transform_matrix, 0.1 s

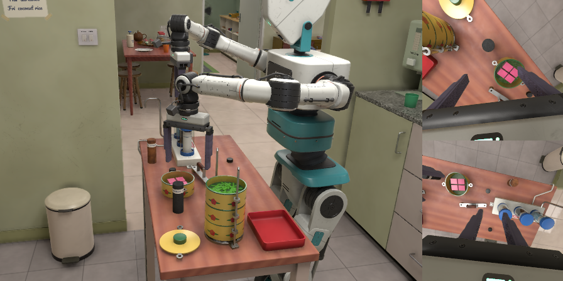R 500 -78 296, 0 0 -100, 0 -100 0, 50. L 527 179 145, -1 0 -100, 78 -62 -1, 128. Base. Camera 800 1360 682, -27 -90 -36, -96 27 3
right matrix: 1.000 0.001 0.000 0.500 0.001 -1.000 0.000 -0.078 0.000 0.000 -1.000 0.296; gripper: 0.050
left matrix: 0.622 0.783 -0.006 0.527 0.783 -0.622 0.001 0.179 -0.003 -0.005 -1.000 0.145; gripper: 0.128
base: 0.000 0.000 0.000

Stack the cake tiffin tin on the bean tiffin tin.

right matrix: 1.000 0.001 0.000 0.500 0.001 -1.000 0.001 -0.078 0.000 -0.001 -1.000 0.296
left matrix: 0.624 0.782 0.003 0.538 0.782 -0.624 -0.003 0.137 -0.001 0.004 -1.000 0.120
